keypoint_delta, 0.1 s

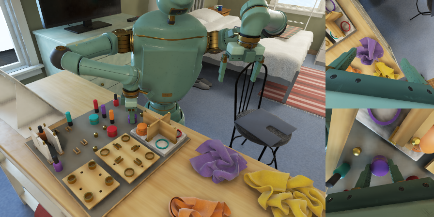R -109 600 761, 0 100 0, 10 0 -100, 41. L 282 341 681, 0 100 0, 99 0 10, 110. Camera 634, 3 58 81, 100 -5 0

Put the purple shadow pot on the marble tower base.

R500491500500499491498499511 L500500500
